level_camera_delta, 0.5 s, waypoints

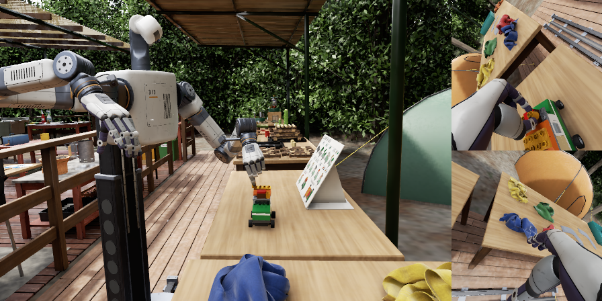R -259 112 804, 0 100 0, 88 0 -47, 96, tips 15 -12 123, 21 106 124, 4 106 125, -13 107 122, -28 104 102. L 92 307 1236, 20 98 -1, 7 0 100, 4, tips 17 -32 124, 17 -58 126, 7 -45 64, -10 -42 57, -22 -41 51. Base. Camera 468, -1 15 99, 100 4 0

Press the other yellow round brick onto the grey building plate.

R500500500 L498525485499500500496t501491497i501508497m500501500r500500500l500500500 B500500500
